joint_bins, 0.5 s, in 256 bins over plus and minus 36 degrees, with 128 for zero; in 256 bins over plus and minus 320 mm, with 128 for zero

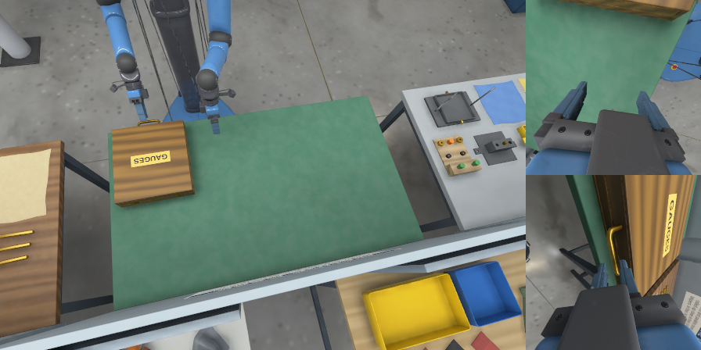R joints -8 -36 123 -7 -46 -79, 360 -196 69, 66 1 -75, 75 0 66, 24. L joints -16 5 111 -3 -105 -75, 480 113 134, 20 0 -98, -98 -1 -20, 92. Torso joints 801. Base. Camera 1100 120 1166, -32 13 -94, 20 98 7

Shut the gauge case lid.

142 110 165 143 98 107 194 128 128 128 128 128 128 250 128 128 128 128
